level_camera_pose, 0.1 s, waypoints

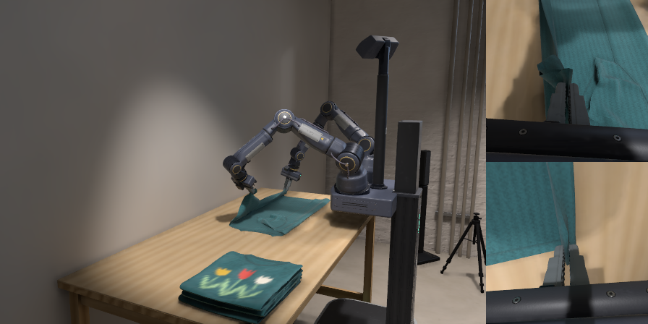R 260 544 2424, -26 95 15, -84 -30 45, 6. L 41 451 1963, 40 67 63, 77 13 -63, 4. Base. Camera 604, 0 16 99, 100 0 0
R565636856474595515416470545006 L510613741540567563577513437004 B500500500

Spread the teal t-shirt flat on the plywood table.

R567637855472595515416468545008 L518615737547568556564518425005 B501500500
